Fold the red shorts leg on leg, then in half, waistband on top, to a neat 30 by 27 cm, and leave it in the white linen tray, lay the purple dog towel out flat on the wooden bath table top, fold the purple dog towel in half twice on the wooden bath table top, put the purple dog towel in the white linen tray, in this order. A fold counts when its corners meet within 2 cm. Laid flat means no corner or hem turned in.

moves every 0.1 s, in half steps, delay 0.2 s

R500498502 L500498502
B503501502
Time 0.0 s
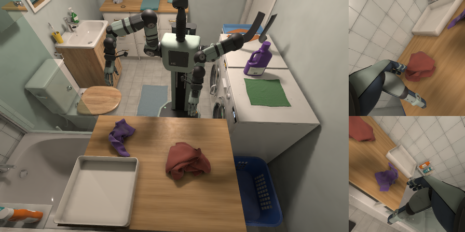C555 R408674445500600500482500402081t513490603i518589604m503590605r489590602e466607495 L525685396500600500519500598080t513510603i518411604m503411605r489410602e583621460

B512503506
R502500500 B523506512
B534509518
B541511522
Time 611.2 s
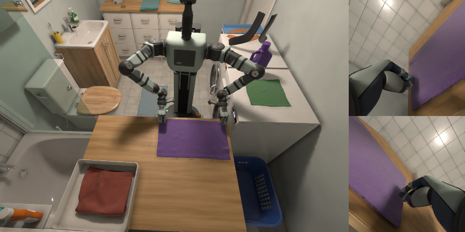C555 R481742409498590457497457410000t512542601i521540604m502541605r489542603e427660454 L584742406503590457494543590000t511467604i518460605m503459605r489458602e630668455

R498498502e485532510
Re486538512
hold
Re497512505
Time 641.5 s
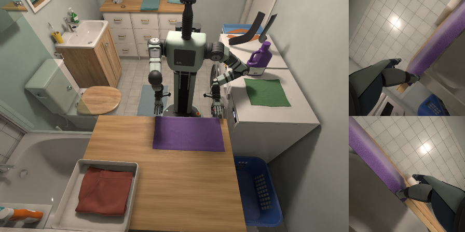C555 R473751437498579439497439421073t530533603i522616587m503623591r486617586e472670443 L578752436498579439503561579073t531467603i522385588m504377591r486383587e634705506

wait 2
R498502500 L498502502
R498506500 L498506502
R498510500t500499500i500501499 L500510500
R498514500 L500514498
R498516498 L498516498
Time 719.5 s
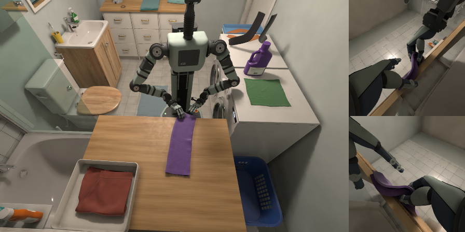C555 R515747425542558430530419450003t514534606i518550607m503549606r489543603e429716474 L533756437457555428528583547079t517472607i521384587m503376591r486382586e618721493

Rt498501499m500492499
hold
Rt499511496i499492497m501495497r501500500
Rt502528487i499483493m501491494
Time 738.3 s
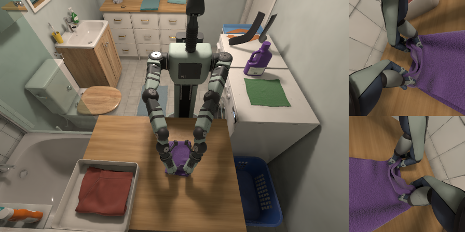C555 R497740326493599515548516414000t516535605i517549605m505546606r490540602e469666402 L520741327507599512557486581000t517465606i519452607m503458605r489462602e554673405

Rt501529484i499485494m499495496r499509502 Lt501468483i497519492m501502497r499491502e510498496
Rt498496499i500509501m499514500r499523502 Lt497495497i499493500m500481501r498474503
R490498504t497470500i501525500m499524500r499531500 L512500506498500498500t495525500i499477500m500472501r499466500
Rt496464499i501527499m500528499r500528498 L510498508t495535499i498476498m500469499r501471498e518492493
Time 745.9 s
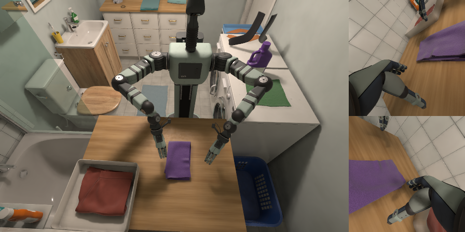C555 R485723351501600496527496404081t513490603i518589604m503590606r489590602e426658419 L554726342488598485561519577080t512511603i517412605m504411606r489410602e620654413

R534508551502520500500 L511508536492504506500
R533516549502520500500 L511512536492504508500
R533522549502520500500 L509514536490504508500
R536530551502520500500e557496468 L507518534490502506500e527530521
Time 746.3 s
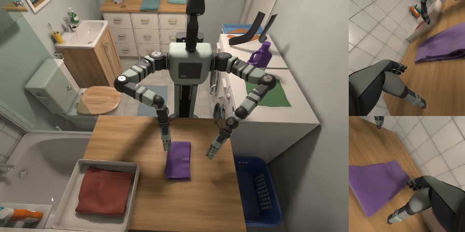C555 R493725363500600497510497401081t513490603i518589604m503590606r489590602e433656414 L557728351482596479562528573080t512511603i517412605m504411606r489410602e631658421

R533534549502520500500e565486468 L507522532492502506500
R529532541502518500500e571482470 L505522530492504506500
R525530535502516500500e565486476 L503520526494504506500
R519526527502512500500e554492482 L501516520496502504500
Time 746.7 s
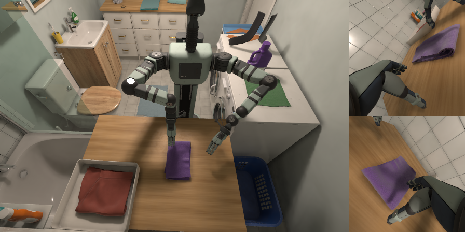C555 R501732373500600499495499400081t513490603i518589604m503590606r489590602e446654408 L558733357477593473562536570080t512511603i517412605m504411606r489410602e636663426

R513516520500508500500e538496489 L498510514496500502500
R504508512e518496495 L498504508498500502500
R500502506500502500500e508502498
R498498502e500502500
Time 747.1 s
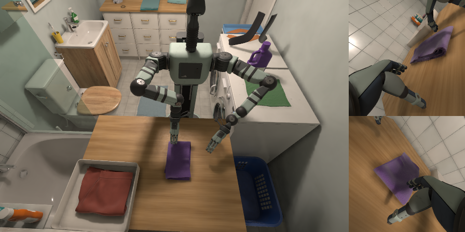C555 R504737378500600499489499401081t513490603i518589604m503590606r489590602e455652405 L559736360474592471562539568080t512511603i517412605m504411606r489410602e637666428

hold
hold
R500502502
R500506502e504494500
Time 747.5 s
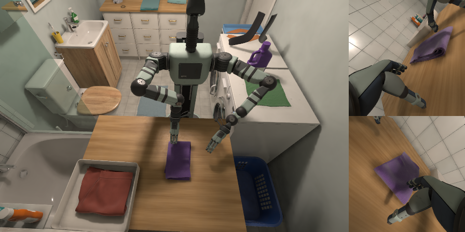C555 R504737378500600499489499401081t513490603i518589604m503590606r489590602e455652405 L558736360474592471562539568080t512511603i517412605m504411606r489410602e637666428

R498508502e506490500
R498508502e506492500
R498510504e506494500
R498512504e510498498
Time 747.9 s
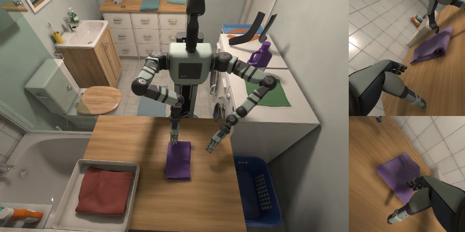C555 R504738378500600500489500401081t513490603i518589604m503590606r489590602e456651405 L558735360474592471562539568080t512511603i517412605m504411606r489410602e637666428

R498512502e510498498
R498510502e506494500
R498508506
R500506510
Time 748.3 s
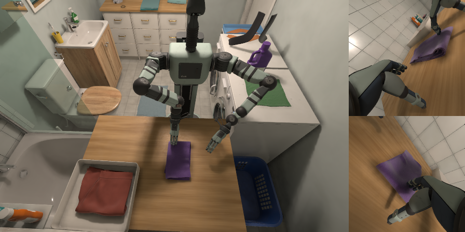C555 R504741378500600499489499401081t513490603i518589604m503590606r489590602e459650405 L558736360474592471562539568080t512511603i517412605m504411606r489410602e637666428

R500504512
R498500514
R498498514
R498498512
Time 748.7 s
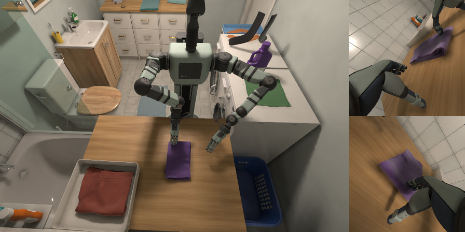C555 R504742380500600499489499401081t513490603i518589604m503590606r489590602e460650404 L558735360474592471562539568080t512511603i517412605m504411606r489410602e637666428

R498498510
R498500508
hold
hold
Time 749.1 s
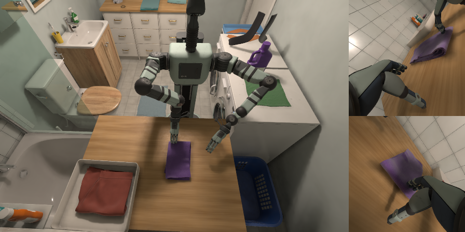C555 R504742381500600499489499401081t513490603i518589604m503590606r489590602e461650404 L558735360474592471562539568080t512511603i517412605m504411606r489410602e637666428

hold
R500498504
hold
R498496500
R498494498
R500492496
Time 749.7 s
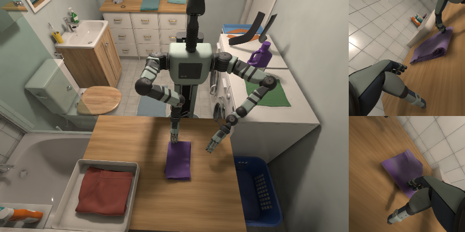C555 R504742382500600499489499401081t513490603i518589604m503590606r489590602e461650404 L558735360474592471562539568080t512511603i517412605m504411606r489410602e637666428

R500490494
R500492492
R498494490
R498500488
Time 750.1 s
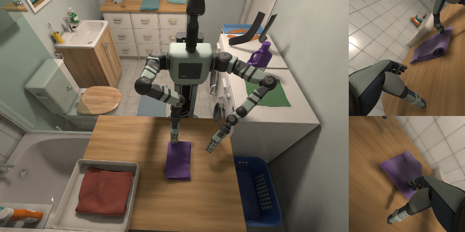C555 R504741380500600499489499401081t513490603i518589604m503590606r489590602e461649404 L558735360474592471562539568080t512511603i517412605m504411606r489410602e637666428

R500504486
R500508490
R498510498
R498510504
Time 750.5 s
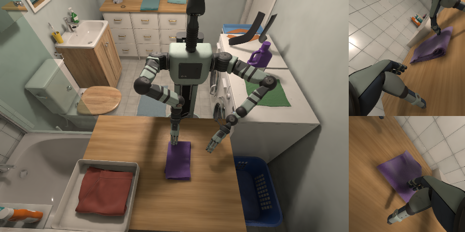C555 R504741377500600499489499401081t513490603i518589604m503590606r489590602e460649404 L558735360474592471562539568080t512511603i517412605m504411606r489410602e637666428

R498508508
R498504512
R500500516
R500500516
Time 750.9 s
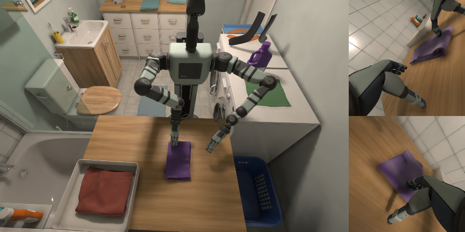C555 R504743377500600499489499401081t513490603i518589604m503590606r489590602e460651404 L558735360474592471562539568080t512511603i517412605m504411606r489410602e637666428

R498500514
R498500514
R498498510
R498498506
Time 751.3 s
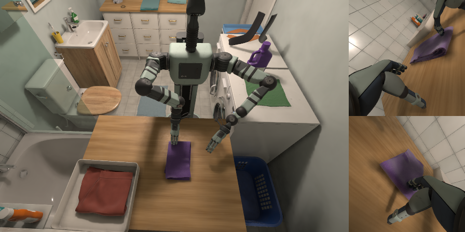C555 R504743380500600499489499401081t513490603i518589604m503590606r489590602e462651404 L559735360474592471562539568080t512511603i517412605m504411606r489410602e637666428

hold
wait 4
R496500502
hold
hold
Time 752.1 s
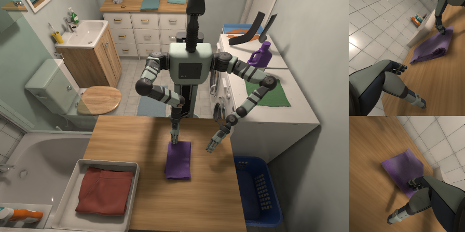C555 R504743381500600499489499401081t513490603i518589604m503590606r489590602e462651404 L558735360474592471562539568080t512511603i517412605m504411606r489410602e637666428

hold
R498488502
R498476498500498500500e484488504
R498462494e478482507
